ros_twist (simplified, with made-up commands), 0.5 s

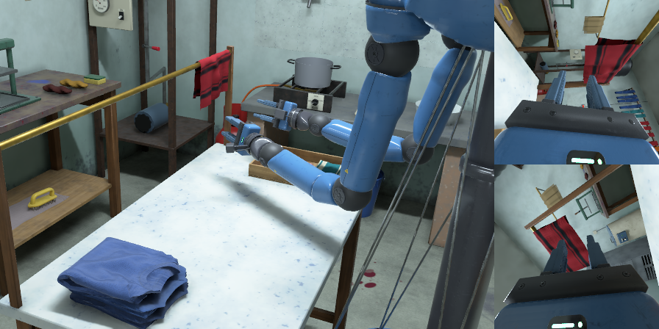R 677 -105 198, 98 18 5, -1 34 -94, 39. L 661 73 179, 97 -23 10, -14 -17 98, 41. Base. Camera -430 1328 759, 58 -72 -39, -77 -64 5

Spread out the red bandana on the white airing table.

right_twist: {linear: {x: 0.056, y: -0.008, z: 0.027}, angular: {x: -0.20, y: -0.39, z: -0.02}}
right_gripper: {position: 0.039}
left_twist: {linear: {x: 0.032, y: -0.001, z: 0.024}, angular: {x: -0.20, y: -0.28, z: 0.15}}
left_gripper: {position: 0.041}
cmd_vel: {linear: {x: 0.000, y: 0.000}, angular: {z: 0.000}}
